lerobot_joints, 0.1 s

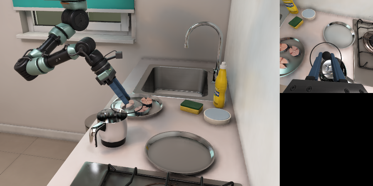R joints 125 56 -85 130 71 -80 172, 356 -248 169, 57 6 -82, 11 -99 0, 27. Torso joints 679. Camera 606 -1124 603, -20 89 -41, 98 22 -1
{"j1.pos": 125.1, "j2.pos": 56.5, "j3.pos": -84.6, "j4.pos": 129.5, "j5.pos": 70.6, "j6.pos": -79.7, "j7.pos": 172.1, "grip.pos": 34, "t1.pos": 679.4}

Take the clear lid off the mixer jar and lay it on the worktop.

{"j1.pos": 115.7, "j2.pos": 42.4, "j3.pos": -76.4, "j4.pos": 130.3, "j5.pos": 60.3, "j6.pos": -92.3, "j7.pos": 172.4, "grip.pos": 0, "t1.pos": 679.2}
